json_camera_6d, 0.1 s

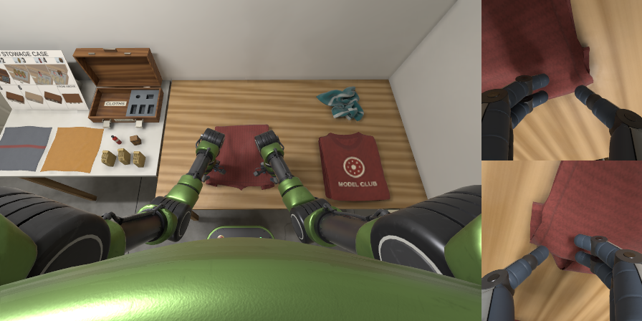R 132 65 1010, 0 35 94, -50 -81 30, 31, tips 0 -25 145, 12 23 147, -12 23 147. L -139 56 1013, 1 34 94, -51 81 -29, 31, tips 0 25 145, 12 -23 146, -12 -24 146. Base. Head 0 68. Camera 1021, 0 -37 -93
{"right": {"position": [0.132, 0.065, 1.010], "rotation": [-0.868, 0.465, -0.173, -0.497, -0.814, 0.301], "gripper": 0.031, "thumb": [0.000, -0.025, 0.145], "index": [0.012, 0.023, 0.147], "middle": [-0.012, 0.023, 0.147]}, "left": {"position": [-0.139, 0.056, 1.013], "rotation": [0.862, 0.474, -0.178, -0.506, 0.811, -0.294], "gripper": 0.031, "thumb": [0.000, 0.025, 0.145], "index": [0.012, -0.023, 0.146], "middle": [-0.012, -0.024, 0.146]}, "base": [0.000, 0.000, 0.000], "head": [-0.002, 1.185]}

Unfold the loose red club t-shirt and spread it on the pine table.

{"right": {"position": [0.131, 0.071, 1.018], "rotation": [-0.869, 0.459, -0.186, -0.495, -0.807, 0.322], "gripper": 0.031, "thumb": [0.000, -0.025, 0.145], "index": [0.012, 0.023, 0.147], "middle": [-0.012, 0.023, 0.146]}, "left": {"position": [-0.139, 0.063, 1.021], "rotation": [0.863, 0.468, -0.190, -0.505, 0.803, -0.316], "gripper": 0.031, "thumb": [0.000, 0.025, 0.145], "index": [0.012, -0.023, 0.146], "middle": [-0.012, -0.025, 0.146]}, "base": [0.000, 0.000, 0.000], "head": [-0.002, 1.184]}
